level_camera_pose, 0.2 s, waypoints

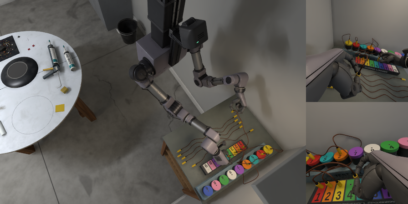R 494 1278 141, 67 69 26, 25 13 -96, 0, tips 15 36 108, 22 57 109, 5 45 63, -12 43 55, -28 40 51. L 519 1161 413, -50 70 -50, -78 -12 61, 0, tips 15 -36 109, 22 -57 110, 5 -45 63, -12 -43 56, -28 -40 51. Base. Camera 1367, -1 92 38, 100 1 0
R623819285567569526525513404000t500500500i500500500m500500500r500500500l500500500 L630790353450570450422488561000t500500500i500500500m500500500r500500500l500500500 B500500500

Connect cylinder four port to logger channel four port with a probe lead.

R627821286568568527525513404000t502507496i499493496r500499501 Lt502492496i499508496l500501500
